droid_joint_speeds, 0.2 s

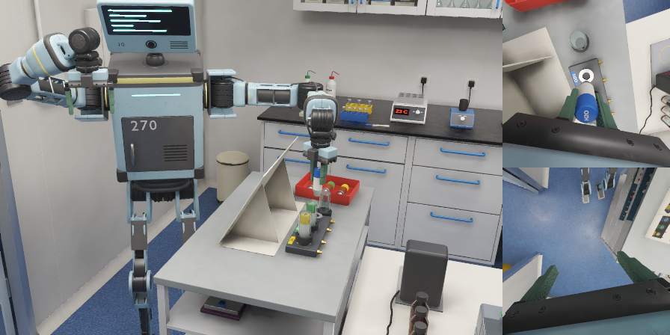R joints 122 38 -73 101 -65 115 -109, 389 -187 431, 0 0 -100, 0 100 0, 110. L joints 107 79 -96 92 -89 89 135, 415 532 180, -1 0 -100, 84 54 -1, 30. Torso joints 504. Base. Camera 1978 62 840, -92 14 -36, 15 99 1

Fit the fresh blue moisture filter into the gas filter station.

[0.00, 0.00, 0.00, 0.00, 0.00, 0.00, -0.01, 0.00, -0.21, 0.00, -0.06, -0.01, -0.05, -0.27, -0.01, 0.81, 0.000, 0.000, 0.000, 0.00]
